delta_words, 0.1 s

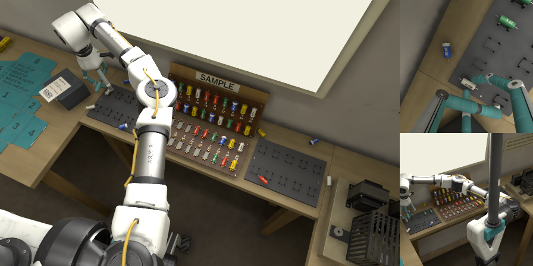R -377 828 651, 4 100 9, -40 10 -91, 46, tips 0 53 154, 15 9 200, -15 9 200. Base. Camera 873, -2 88 47, 100 2 0

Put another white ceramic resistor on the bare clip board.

R left 4 down 5 away 2 tipaway 0 open 1t500500500i499500501m500500500
